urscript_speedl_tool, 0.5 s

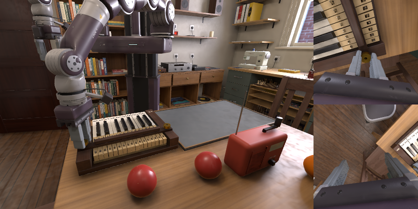R -448 46 661, 0 100 0, 96 0 -27, 94. L -218 260 363, 1 100 0, -8 0 -100, 24. Base. Camera 341, 0 36 93, 100 -1 0

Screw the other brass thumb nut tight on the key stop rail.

speedl(in_tool([0.000, 0.000, 0.000, 0.00, 0.00, 0.00]), a=5) # right
rq_move(0) # right
speedl(in_tool([0.000, -0.001, 0.000, -0.01, 0.00, 0.04]), a=5) # left
rq_move(148) # left
set_base([0.000, 0.000, 0.000])
